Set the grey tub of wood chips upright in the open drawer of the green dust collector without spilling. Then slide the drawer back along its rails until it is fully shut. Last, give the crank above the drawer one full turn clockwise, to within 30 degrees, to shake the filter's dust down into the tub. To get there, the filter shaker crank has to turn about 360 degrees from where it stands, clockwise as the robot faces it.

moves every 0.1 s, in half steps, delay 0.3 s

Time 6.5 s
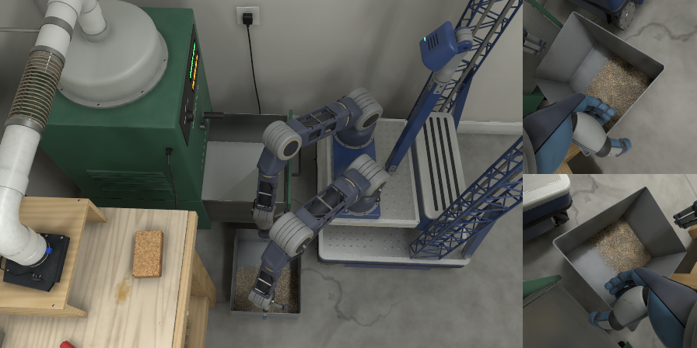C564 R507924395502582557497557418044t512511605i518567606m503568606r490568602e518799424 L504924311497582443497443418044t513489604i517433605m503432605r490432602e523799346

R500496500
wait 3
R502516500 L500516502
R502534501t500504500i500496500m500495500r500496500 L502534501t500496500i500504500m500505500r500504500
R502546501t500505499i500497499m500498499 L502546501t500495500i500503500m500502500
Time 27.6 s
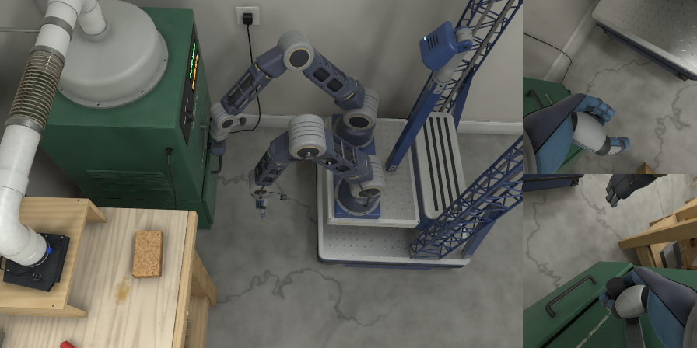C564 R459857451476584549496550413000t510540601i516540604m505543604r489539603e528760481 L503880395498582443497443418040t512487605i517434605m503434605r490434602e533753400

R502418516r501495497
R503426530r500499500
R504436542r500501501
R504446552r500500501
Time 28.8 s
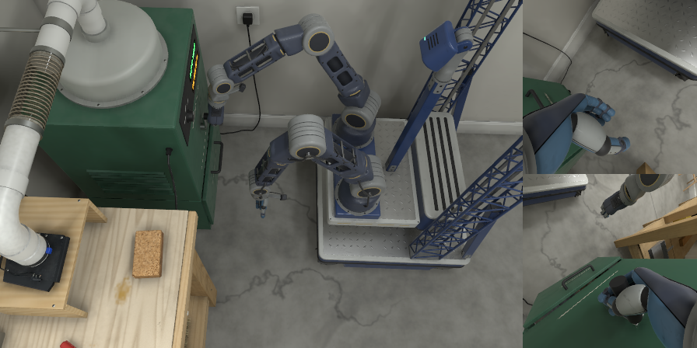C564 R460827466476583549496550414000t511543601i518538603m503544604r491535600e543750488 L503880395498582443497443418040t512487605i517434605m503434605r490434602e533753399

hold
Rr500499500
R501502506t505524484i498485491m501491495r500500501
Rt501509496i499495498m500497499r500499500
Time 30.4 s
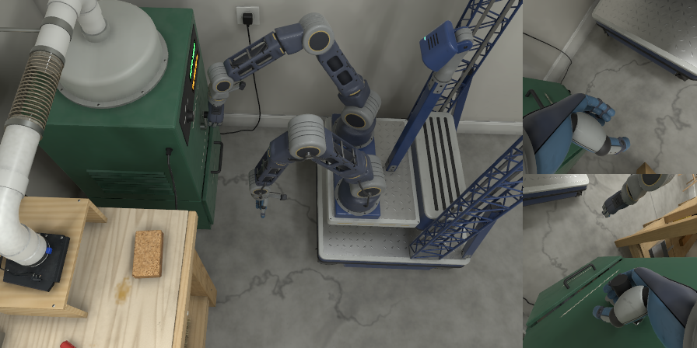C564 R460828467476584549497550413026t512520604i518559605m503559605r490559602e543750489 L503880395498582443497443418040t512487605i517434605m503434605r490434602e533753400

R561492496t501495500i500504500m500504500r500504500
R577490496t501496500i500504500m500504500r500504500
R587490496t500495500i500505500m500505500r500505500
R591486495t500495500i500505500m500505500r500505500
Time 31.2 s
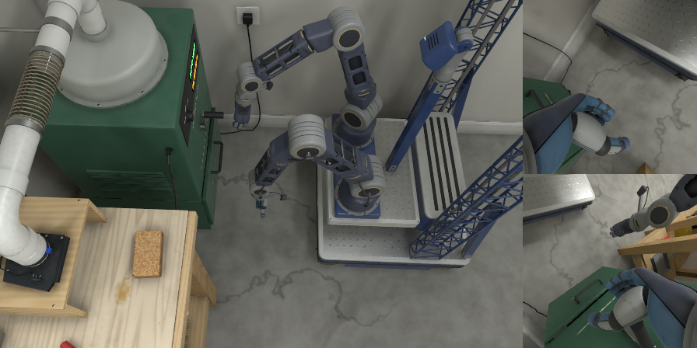C564 R485825465476584549496550413048t513509605i518570605m503569605r490570602e563739483 L503880395498582443497443418040t512487605i517434605m503434605r490434602e533753400

R510496500
R502498501
hold
hold
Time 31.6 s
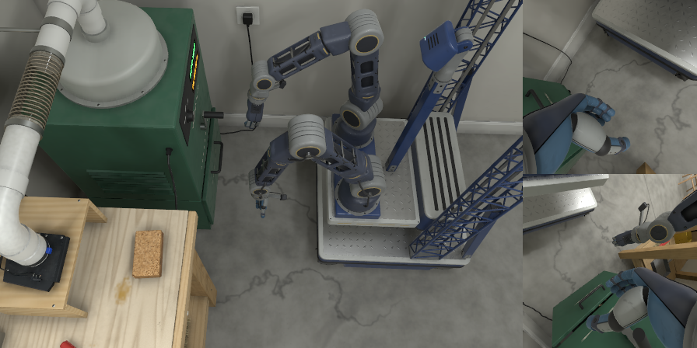C564 R494823465476584549497550413054t512506605i518573605m503573605r490573602e575736476 L503880395498582443497443418040t512487605i517434605m503434605r490434602e533753400

hold
hold
hold
hold
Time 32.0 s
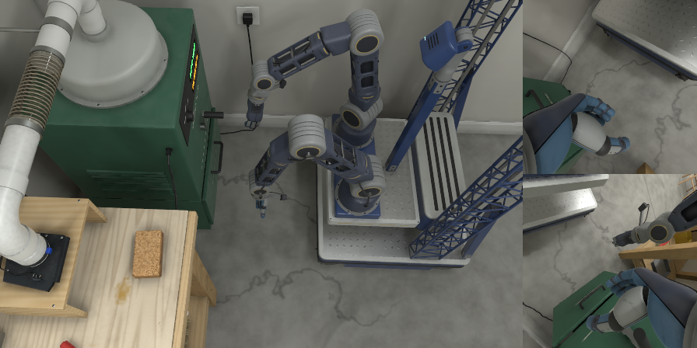C564 R494823465476584549497550413054t512506605i518573605m503573605r490573602e575736476 L503880395498582443497443418040t512487605i517434605m503434605r490434602e533753400

hold
hold
hold
hold
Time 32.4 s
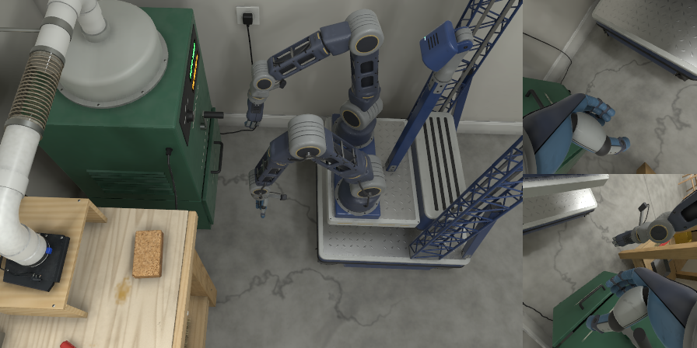C564 R494823465476584549497550413054t512506605i518573605m503573605r490573602e575736476 L503880395498582443497443418040t512487605i517434605m503434605r490434602e533753400

done
